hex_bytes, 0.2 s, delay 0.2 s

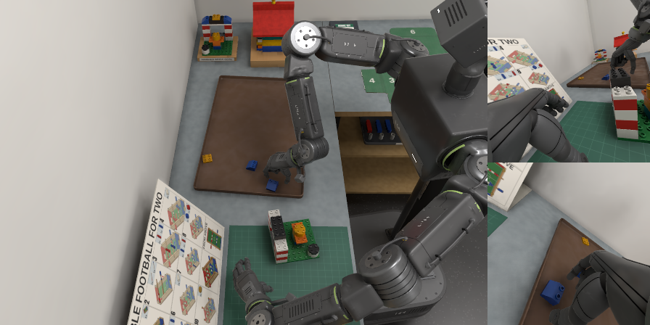R 57 1034 726, 0 100 0, -92 0 40, 33, tips 12 8 104, 13 70 105, 5 36 62, -8 34 56, -18 33 50. L -10 1027 408, 20 81 55, 66 30 -69, 81, tips 13 10 103, 18 -89 104, 3 -90 105, -11 -90 102, -24 -88 86. Base. Camera 1093, -4 79 61, 100 5 0

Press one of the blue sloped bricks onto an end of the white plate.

80282B8388008008009B88018198007F77E1801800800800800800800800800800800800800800800800000800800800800800800800800800800800800800800800800800800
